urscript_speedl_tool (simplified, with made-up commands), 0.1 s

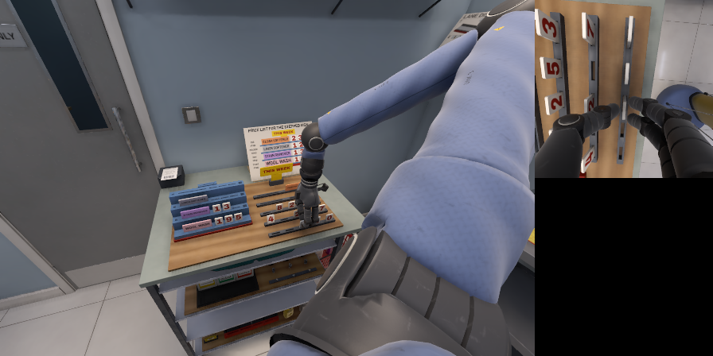R 147 601 598, 0 100 1, 30 1 -95, 12, tips 0 -18 177, 15 16 178, -15 17 178. Base. Head -51 33. Camera 1515, 0 55 83, 100 0 0

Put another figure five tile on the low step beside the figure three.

speedl(in_tool([0.000, 0.000, 0.000, 0.00, 0.00, 0.00]), a=5)
rq_move(245)
set_thumb([0.000, 0.017, -0.003])
set_index([0.000, -0.010, -0.008])
set_middle([0.000, -0.012, -0.003])
set_base([0.000, 0.000, 0.00])
set_head([0.00, 0.00])
